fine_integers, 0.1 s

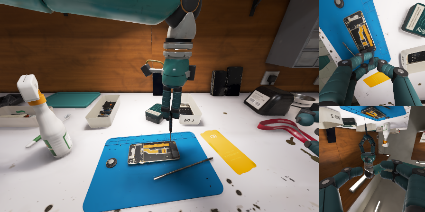R 338 -223 932, 50 87 0, -87 50 -1, 33, tips 0 -26 130, 12 25 131, -12 24 131. L 472 -41 871, 0 1 -100, 95 -32 0, 0, tips 0 9 145, 12 -7 147, -12 3 143. Base. Head -1 29. Camera 199 -1 1047, 88 -1 -48, -1 -100 0
33811,-22251,93225,-8207,14106,8115,3343,0,-2597,12968,1151,2467,13113,-1151,2445,13069,47174,-4061,87132,-25455,-18306,-66,0,0,904,14525,1151,-712,14677,-1152,314,14314,0,0,0,-102,4976

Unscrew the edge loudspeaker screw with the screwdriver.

33835,-22228,93202,-8205,14109,8116,3367,0,-2563,12999,1152,2476,13104,-1151,2495,13050,47182,-3662,87132,-29138,-11608,-88,0,0,-237,14025,1152,999,13864,-1151,572,14199,-8,-7,0,-102,4946
